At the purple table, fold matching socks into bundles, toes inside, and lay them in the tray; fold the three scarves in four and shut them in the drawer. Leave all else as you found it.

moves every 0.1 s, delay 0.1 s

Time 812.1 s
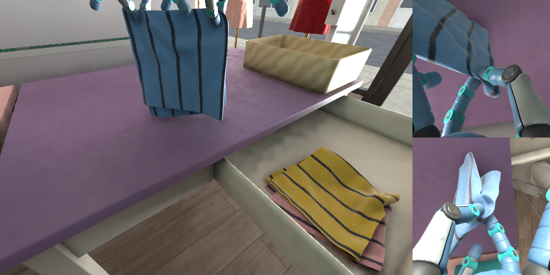C538 R503502338500600500462500407000t500496621i595500609m500509622r405500609e564461301 L469502342500600500462500408000t500505621i593500611m500491622r405500610e412461299 E500538

R503498505500487500500 L503499489500486500500e496500499
R503499505500487500500 L503499489500487500500e498501500
R502498504500487500500 L503498490500487499500e497501499
R501498504501487500500 L504498490500487499500
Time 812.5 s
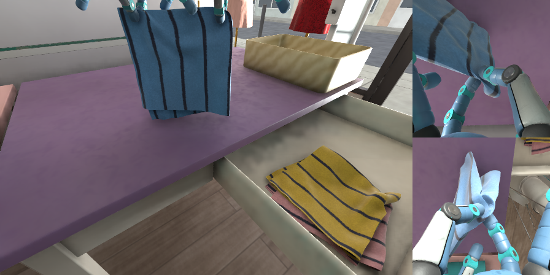C538 R504502340500600500482500402000t500496621i595500609m500509622r405500609e564461301 L470502338499600500482500402000t500505621i593500611m500491622r405500610e411461299 E500538

R501499505501487500500 L505499489500487500500
R501500505500487500500 L506500489500487500500
R501499505500487500500 L505499490500487500500
R500499504500486500500 L505498489500486500500
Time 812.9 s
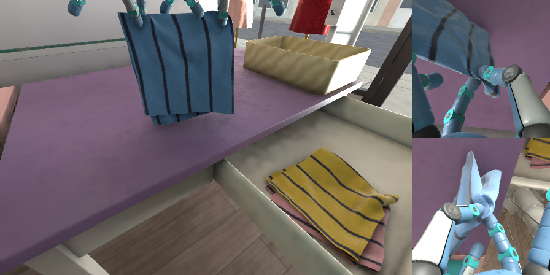C538 R505503343500600500502500400000t500496621i595500609m500509622r405500609e563461301 L472503333500600500502500400000t500505621i593500611m500491622r405500610e410462298 E500538

R500498504500486500500 L506498489500486500500
R499498504500487500500 L507499490500487500500
R499499504500487500500 L507499490500487500500
R499499503501487500500 L507499490500487500500e501494500
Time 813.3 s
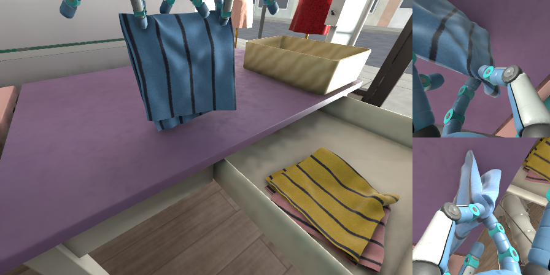C538 R505503345500600500523500403000t500496621i595500609m500509622r405500609e561461301 L475503329500600499523500403000t500505621i593500611m500491622r405500610e411463299 E500538

R499498503501487500500 L507499491500487500500e501488500
R498498503500486501500 L508498491501487500500e501492500
R498499503500486501500 L508498491501486500500e504498501
R497498503500487500500 L508498492500486499500e505498501
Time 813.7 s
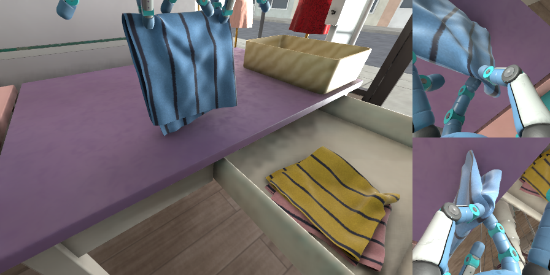C538 R504502347500600500543500410000t500496621i595500609m500509622r405500609e559460301 L478502325500600500542500409000t500505621i593500611m500491622r405500610e412459299 E500538

R497498502500487500500 L509498492500487499500e505500501
R497499501501487500500 L509500491500487500500e505502501
R497500502500488500500 L508500492500488500500e505500501
R498498502500492500500 L505498496500492500500e502499500
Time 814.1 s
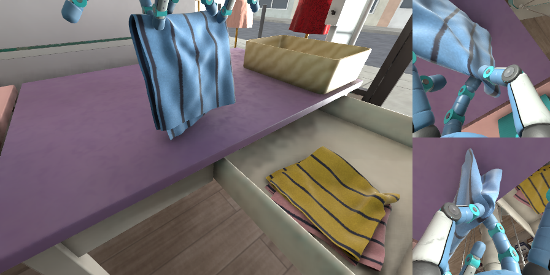C538 R503503349500600500560500420000t500496621i595500609m500509622r405500609e556459301 L482503322500600500560500420000t500505621i593500611m500491622r405500610e414459299 E500538

hold
L500499498
hold
hold
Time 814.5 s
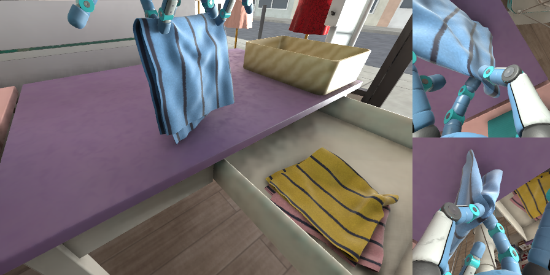C538 R502504349500600500566500425000t500496621i595500609m500509622r405500609e555460301 L483504321500600500566500425000t500505621i593500611m500491622r405500610e415460299 E500538

L500498499 B500500491
B500500475
R502498499 L501498499 B500500457
B500498447
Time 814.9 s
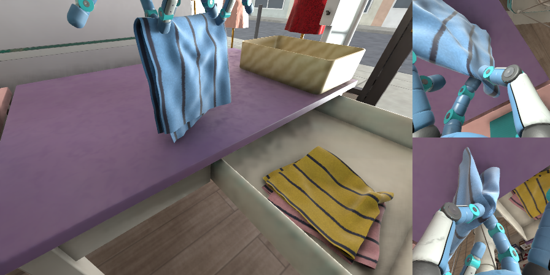C538 R502504349500600500566500425000t500496621i595500609m500509622r405500609e555460300 L483504321500600499566499425000t500505621i593500611m500491622r405500610e415460299 E500538

L501499500 B500496444
R500499499 B500495446
B500492456
B500490473
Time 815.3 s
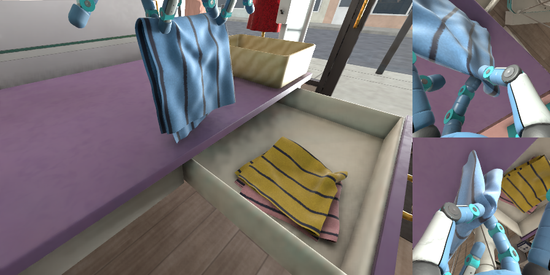C538 R503504349500600500566500425000t500496621i595500609m500509622r405500609e556460301 L484504321500600499566500425000t500505621i593500611m500491622r405500610e415460299 E500538

B501488488
R497498499 L498498498 B505487485
R500498499 L500498498 B510487472
B515485467
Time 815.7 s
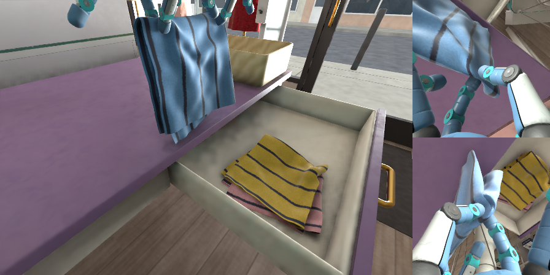C538 R503503349500600500566500425000t500496621i595500609m500509622r405500609e556460301 L483504321500600500566500425000t500505621i593500611m500491622r405500610e415460300 E500538

L502500502 B516485470
B515483476
B510481492
L500498498 B504480510
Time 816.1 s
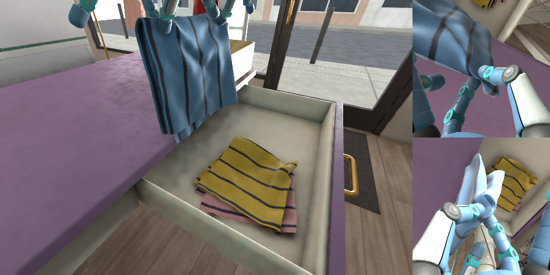C538 R503504349500600500566500425000t500496621i595500609m500509622r405500609e556460300 L484504321500600499566499425000t500505621i593500611m500491622r405500610e415460299 E500538

L498498497
R498497497
hold
hold
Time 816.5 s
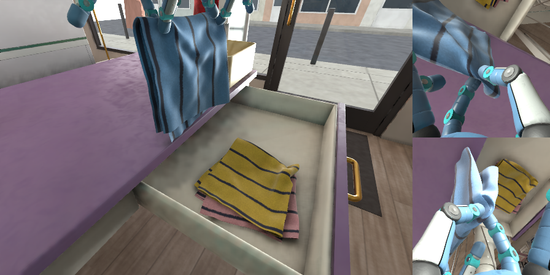C538 R503504349500600500566500425000t500496621i595500609m500509622r405500609e556460301 L484504321500600500566500425000t500505621i593500611m500491622r405500610e415460299 E500538

hold
hold
hold
hold
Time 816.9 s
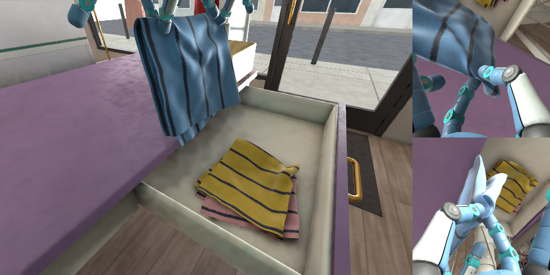C538 R503504349500600500566500425000t500496621i595500609m500509622r405500609e555460301 L484504321500600500566500425000t500505621i593500611m500491622r405500610e415460299 E500538

hold
B500500500
Lr509500507
Lr510500507
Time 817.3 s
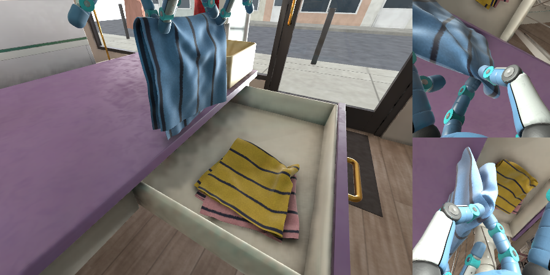C538 R503504349500600500566500425000t500496621i595500609m500509622r405500609e555460301 L484504321500600500566500425000t500505621i593500611m500491622r405500610e415460300 E500538

hold
R501498498 L501498498r506500504
Lr507500504
R501499500 Lr507500503
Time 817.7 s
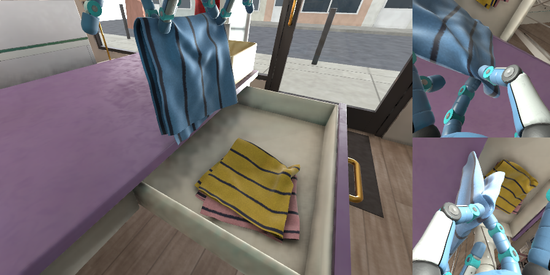C538 R503504349500600500566500425000t500496621i595500609m500509622r405500609e556460301 L484504321500600500566500425000t500505621i593500611m500491622r415500617e415460300 E500538

Lr505500502
Lr504500501
Lr505500502
Lr506500502
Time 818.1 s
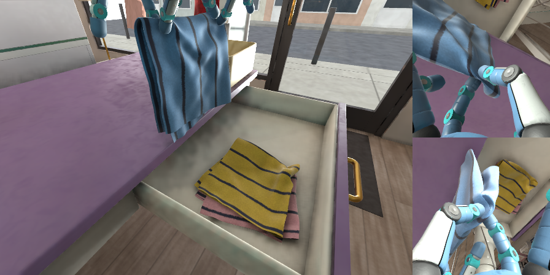C538 R503504349500600500566500425000t500496621i595500609m500509622r405500609e556460301 L484504321500600499566500425000t500505621i593500611m500491622r422500620e415460299 E500538

Lr506500502
R499498499 L499498499
Lr504500501 E500489
Lr504500500 E500473
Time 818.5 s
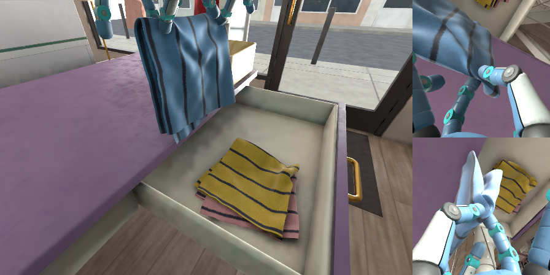C538 R503504349500600500566500425000t500496621i595500609m500509622r405500609e556460301 L484504321500600499566500425000t500505621i593500611m500491622r429500623e415460299 E500538

L500499499r504500500 E500465
Lr504500500 E500472
Lr503500500
hold
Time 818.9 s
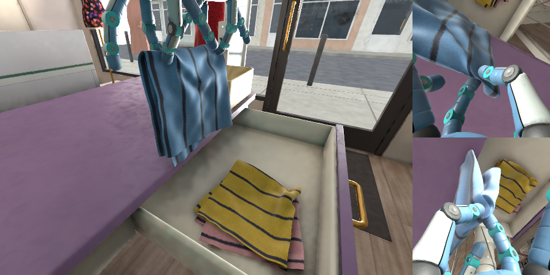C531 R503506348500600500566500425000t500496621i595500609m500509622r405500609e555462299 L484506320500600499566500425000t500505621i593500611m500491622r434500623e415462298 E500531

hold
hold
hold
hold
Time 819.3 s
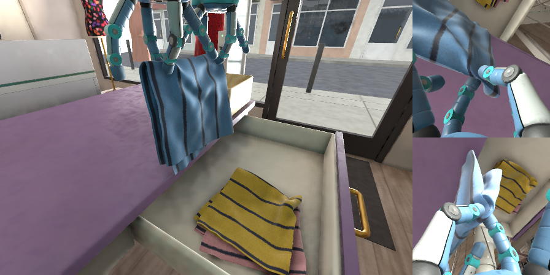C530 R503506348500600500566500425000t500496621i595500609m500509622r405500609e555462299 L484507319500600499566500425000t500505621i593500611m500491622r436500623e415462298 E500530

hold
hold
R502507497 L502506497501500500500
R503515495501500501500 L504515495502500501500
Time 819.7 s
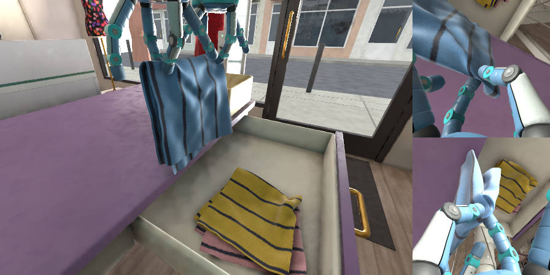C530 R503506348500600500566500425000t500496621i595500609m500509622r405500609e555462299 L484507319500600499566500425000t500505621i593500611m500491622r436500623e415462298 E500530

R505518495502499502500 L505518495
R504517495 L506517495501499501500
R503517495502500501500 L504517496502499502500
R501516497503500502500 L501517497503500502500
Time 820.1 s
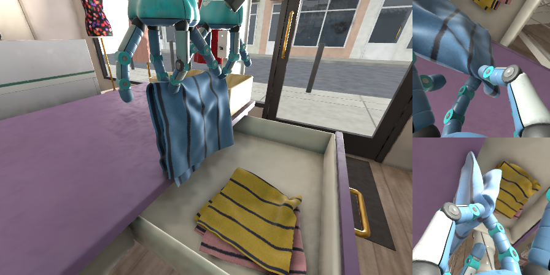C530 R504514346498600502566502425000t500496621i595500609m500509622r405500609e561468300 L486514318499600501566502425000t500505621i593500611m500491622r436500623e416466298 E500530

R499516499503500503500 L499516499504500502500
R497516500504500503500 L498515500504500503500
R497516500504500504500 L497515500504500504500
R498515500504500504500 L497516500504500504500
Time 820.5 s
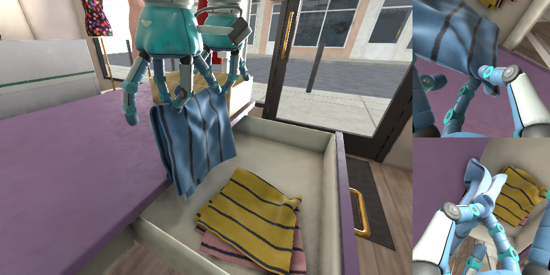C530 R504522346495600507566509425000t500496621i595500609m500509622r405500609e565473299 L486522318495600506566508425000t500505621i593500611m500491622r436500623e418470298 E500530

R497515500504500504500 L497516501504500503500
R497516501504500503500 L497516501504500503500
R498515501504500503500 L498514500504500503500
R499514499503500503500 L500513499504500503500
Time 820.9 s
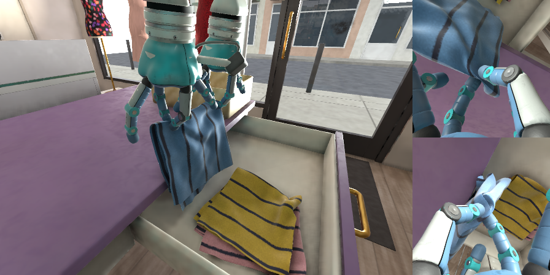C530 R503530347489599513565517426000t500496621i595500609m500509622r405500609e568479299 L484530318489599512565516426000t500505621i593500611m500491622r436500623e418473298 E500530

R503512497502500502500 L503512497
R507510496 L506510496
R508508496 L508508496
R508508495 L508508495
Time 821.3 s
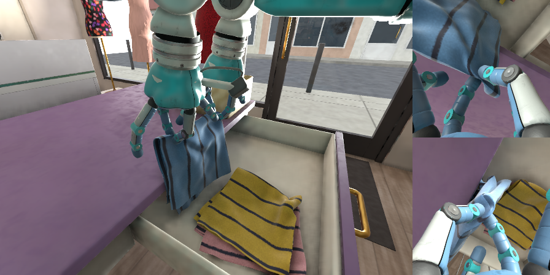C530 R504536346486598516565521427000t500496621i595500609m500509622r405500609e572483298 L485536318487598516565521427000t500505621i593500611m500491622r436500623e421476298 E500530

R508507495 L508508495
R509507494499500499500 L509507495499500499500e508503500
R511507494498500498500 L510506494498500498500
R512505494498500498500 L512506493498500498500
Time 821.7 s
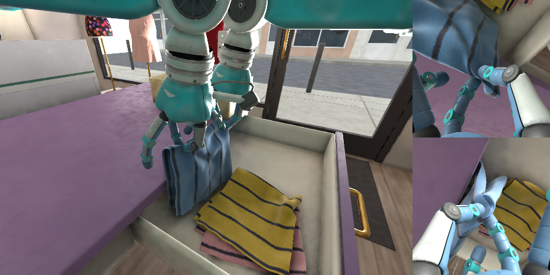C530 R507540344487598515565520427000t500496621i595500609m500509622r405500609e575485297 L489540316487598515565520427000t500505621i593500611m500491622r436500623e424478298 E500530

R512505493497500498500 L512506493497500498500
R512506493497500497500 L512506493497500497500
R512508493497500497500 L512507493497500497500
R512510493497500497500 L513510493498500498500
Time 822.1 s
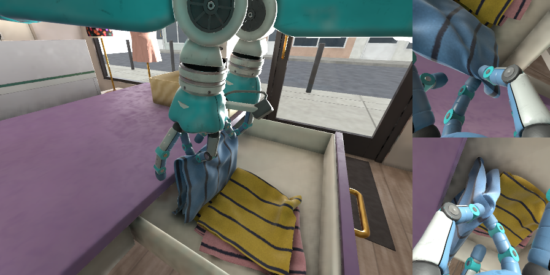C530 R513543341490599511566515426000t500496621i595500609m500509622r405500609e579487296 L494543313490599511566514426000t500505621i593500611m500491622r436500623e428481298 E500530

R513511492497500498500 L513511493498500498500
R513512492498500498500 L512512493497500497500
R513512493498500497500 L512512492497500497500
R512511493497500497500 L513512492498500497500
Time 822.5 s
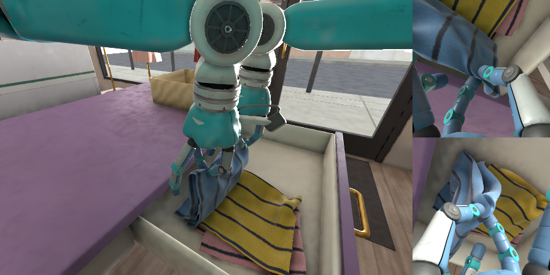C530 R519549338494600507566509425000t500496621i595500609m500509622r405500609e582489295 L500549310494600507566509425000t500505621i593500611m500491622r436500623e432485297 E500530

R513512492497500498500 L513512492498500497500
R513512492497500498500e507502498 L513512493497500498500
R513511493497500497500 L513512493497500498500
R512510494498500497500 L511511493498500498500
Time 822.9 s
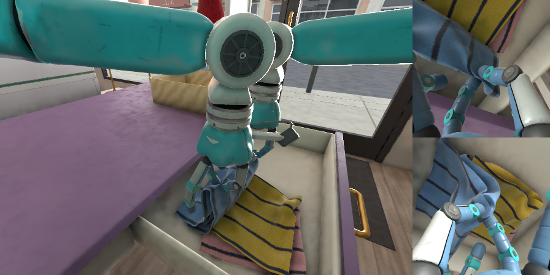C530 R524555335498600502566503425000t500496621i595500609m500509622r405500609e585491294 L506555307498600502566503425000t500505621i593500611m500491622r436500623e436490295 E500530

R507506495 L506506495499500498500
hold
hold
hold
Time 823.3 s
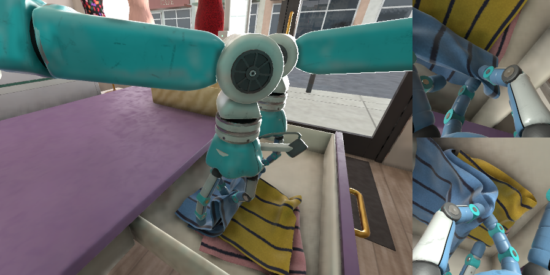C530 R528558333500600500566500425000t500496621i595500609m500509622r405500609e587492293 L509558305500600500566500425000t500505621i593500611m500491622r436500623e438493294 E500530

E499502
E491518
E479541
E469559
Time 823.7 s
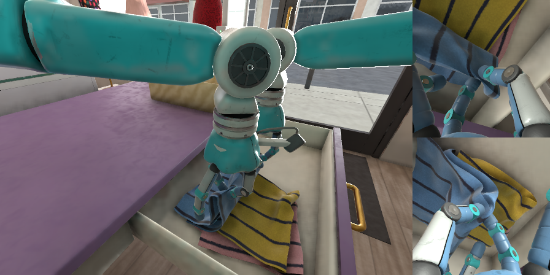C532 R526557334500600500568500426000t500496621i595500609m500509622r405500609e585491295 L507557306500600500568500427000t500505621i593500611m500491622r436500623e436492293 E499532

E470556
hold
hold
hold
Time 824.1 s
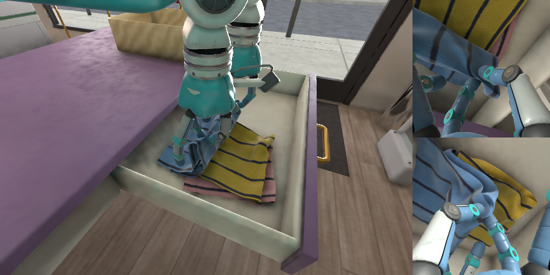C545 R513553340500600500576500435000t500496621i595500609m500509622r405500609e577487308 L499553309500600500576500435000t500505621i593500611m500491622r436500623e429488289 E492544

hold
hold
hold
hold
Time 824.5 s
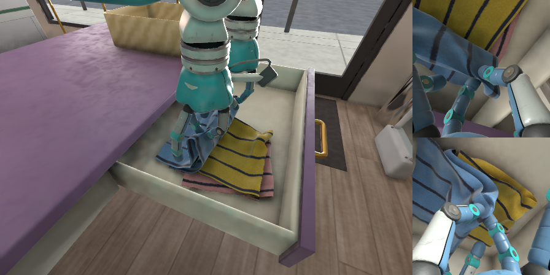C545 R513553340500600500576500435000t500496621i595500609m500509622r405500609e577487308 L498553309500600500576500435000t500505621i593500611m500491622r436500623e429488288 E492545

R505503497499500500500 L506503498
R510508495499500499500 L511508496499500499500
R513510495499500499500 L512510495
R512509496499500499500 L512509495499500499500
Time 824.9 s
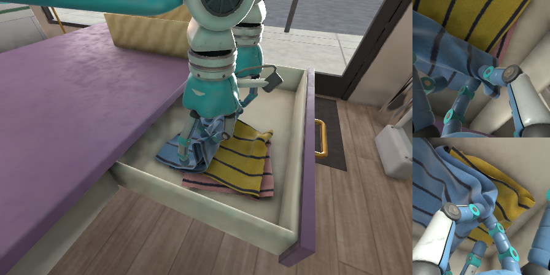C545 R516555339501600499576499435000t500496621i595500609m500509622r405500609e578488308 L501555308501600499576499435000t500505621i593500611m500491622r436500623e431489288 E492545

R512509495499500499500 L512509495499500499500
R512509495499500499500 L512509495499500499500
R512509495499500499500 L512509495499500499500
R511509495 L512509495e511503497
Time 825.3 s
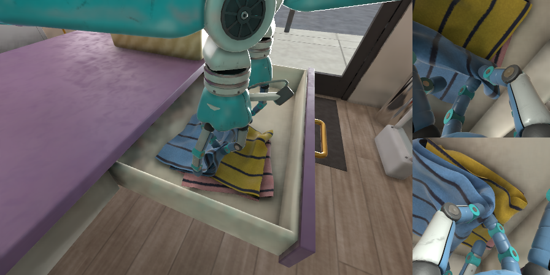C545 R521560337502600497576496435000t500496621i595500609m500509622r405500609e582490306 L507560306502600498576497435000t500505621i593500611m500491622r436500623e436492286 E492545

R511508495500500499500 L511508495500500499500
R511507496499500498500 L510507496500500498500
R509507496 L508507496499500498500
R507506497 L507506497
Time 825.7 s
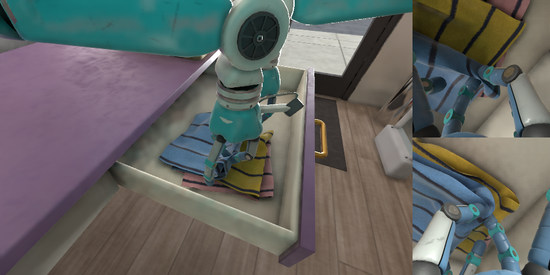C545 R526564335504600496576494435000t500496621i595500609m500509622r405500609e585491305 L511564305505600497576494435000t500505621i593500611m500491622r436500623e441494285 E492545

R507505497 L508506497
R507505497499500499500 L507505497
R504503498 L503503498
L501500499499500499500
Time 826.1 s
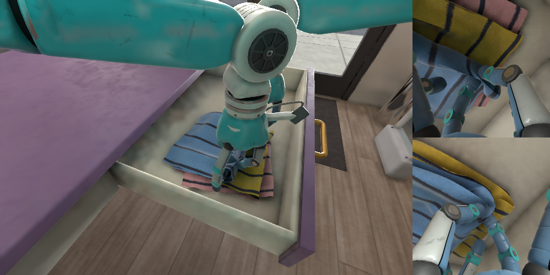C545 R529567334505600495576493435000t500496621i595500609m500509622r405500609e587493304 L514567304505600496576494435000t500505621i593500611m500491622r436500623e444496284 E492545

hold
L500498499500500500500
Lt500505500m500497501
Lt500508499
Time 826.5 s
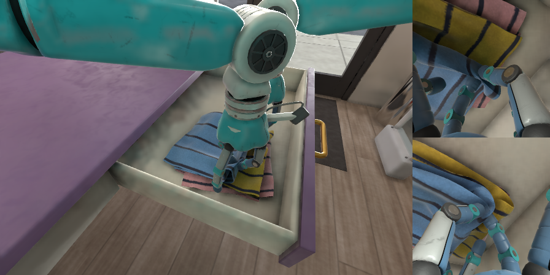C545 R529567334505600495576493435000t500496621i595500609m500509622r405500609e587493304 L514567304506600495576493435000t500505621i593500611m500491622r436500623e444496283 E492545

Lt500509499
Lt500512501m500498501
Lt500514502
Lt500516503
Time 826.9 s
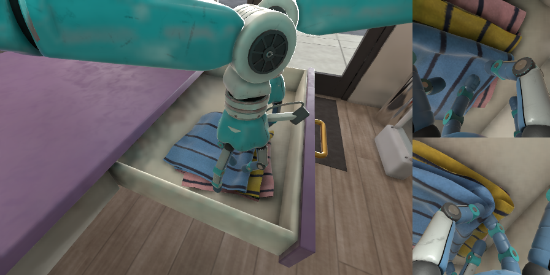C545 R529567334505600495576493435000t500496621i595500609m500509622r405500609e587493304 L514567304506600495576493435015t500517621i593500611m500489623r436500623e444496284 E492545

Lt500512501
hold
Lt500503500
hold
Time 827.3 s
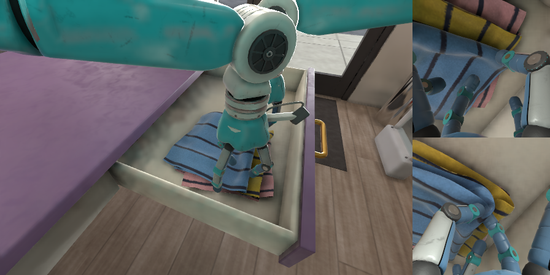C545 R529567334505600495576493435000t500496621i595500609m500509622r405500609e587493304 L514567304506600495576493435029t500531623i593500611m500488623r436500623e444496284 E492545

hold
Rt500493502m500506500
hold
Rt500493502
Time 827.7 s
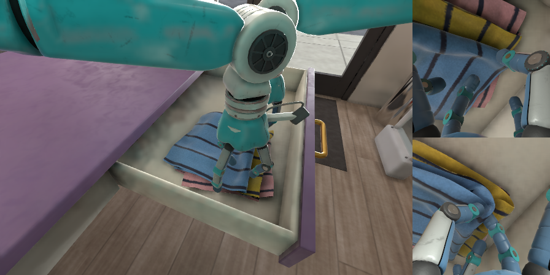C545 R529567334505600495576493435004t500493622i595500609m500510621r405500609e587493304 L514567304506600495576493435030t500531623i593500611m500488623r436500623e444496284 E492545

Rm500507500
Rm500508500
Rm500508501
Rm500509501
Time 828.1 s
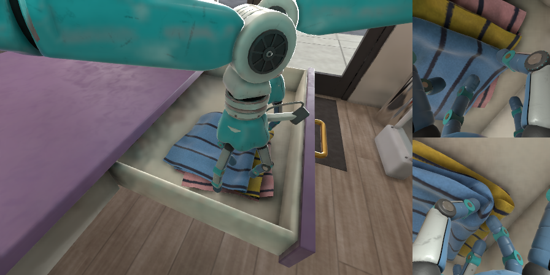C545 R529567334505600495576493435017t500488623i595500609m500519621r405500609e587493304 L514567304506600495576493435030t500531623i593500611m500488623r436500623e444496284 E492545

Rm500510502
Rm500509501
hold
hold
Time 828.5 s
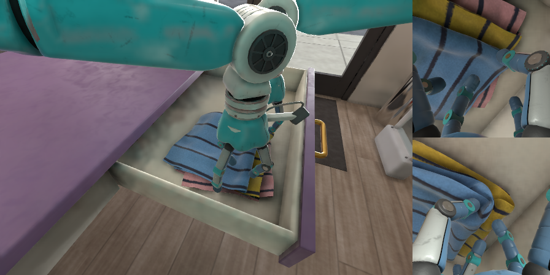C545 R529567334505600495576493435027t500488623i595500609m500529623r405500609e587493304 L514567304506600495576493435030t500531623i593500611m500488623r436500623e444496284 E492545

Rm500502500
hold
R503497498498500498500 L503498499498500498500
R506495498496500495500 L506496498496500495500
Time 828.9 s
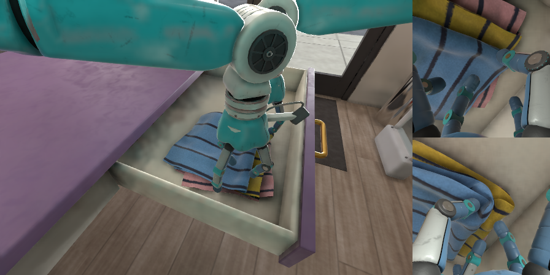C545 R529567334506600495576492435030t500488623i595500609m500531623r405500609e587493304 L514567304506600495576492435030t500531623i593500611m500488623r436500623e444496284 E492545

R507494498495500493500 L507494497495500494500
R507493497495500494500 L506493497495500494500
R507492497495500495500 L507492497495500494500
R507491497496500495500 L507491497496500494500
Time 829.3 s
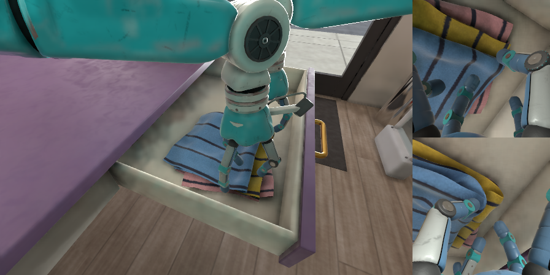C545 R532565333515598487575481436030t500488623i595500609m500532623r405500609e585491305 L518565303515598488575481436030t500531623i593500611m500488623r436500623e444497283 E492545

R505488497497500495500 L506489498496500496500
R503486498498500497500 L503486498497500497500
R501482499 L501482499499500499500
R498478500 L497479500501500501500
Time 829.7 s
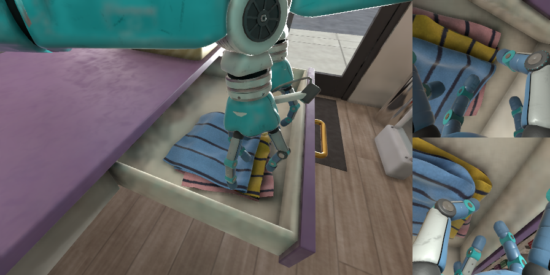C545 R534560332520597483573474437030t500488623i595500609m500532623r405500609e584489306 L520560302521596483573473438030t500531623i593500611m500488623r436500623e443497283 E492545

R496476501501500501500 L496476501502500502500
R494475501502500502500 L495475501502500502500e494484508
R493473502503500503500 L492472501503500503500
R490469503504500504500 L490469502504500504500
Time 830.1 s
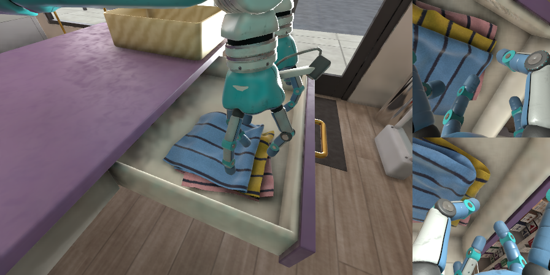C545 R532550333518597485574477437030t500488623i595500609m500532623r405500609e585484308 L518550303518597485574477437030t500531623i593500611m500488623r436500623e440492286 E492545

R488467502504500505500 L488468503504500505500
R489469502504500505500 L489469503504500505500
R493480502 L493480502
L498493500
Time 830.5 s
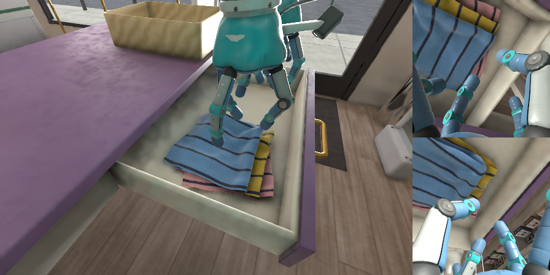C545 R527537335511599491575486436030t500488623i595500609m500532623r405500609e587478309 L513537304511599491575486436030t500531623i593500611m500488623r436500623e437483290 E492545

hold
hold
R507493515502503501500t500492500i501500499m500494500r499500499 L492488482501500502500t500494500i503500497m500491501r483500495
R513489528503507502500t500485500m500495500 L482478467502500503500t500502500m500478500r470500488
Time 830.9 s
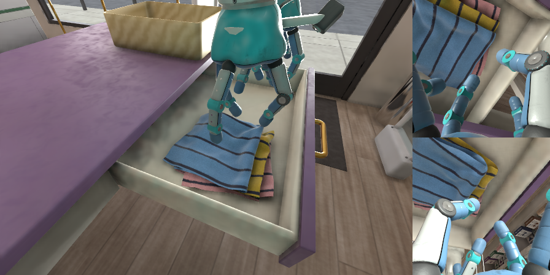C545 R527536336511599491575486435030t500488623i595500609m500531623r405500609e586478309 L512536303511599491575486436030t500531623i593500611m500488623r435500623e436482290 E492545

R518490521503511502500 L473477473503502503500t500506500m500476500
R521494508503515502500 L467481486503503503500t500508500r483500489
R523497500503518502500 L463483493503504504500r494500495e469486501
R523498496503519502500 L461483496503505504500
